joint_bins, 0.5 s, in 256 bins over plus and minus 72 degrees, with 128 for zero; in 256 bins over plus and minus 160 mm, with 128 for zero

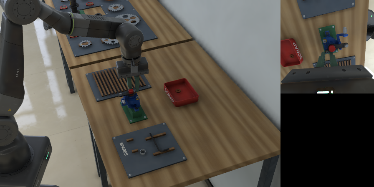R joints -34 31 81 0 68 -74, 507 220 81, 0 0 -100, -95 -31 0, 15. Torso joints 369. Base. Camera 662 -853 941, -9 77 -63, 100 8 -5

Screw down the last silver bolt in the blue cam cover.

128 128 127 127 128 165 0 128 128 128 128
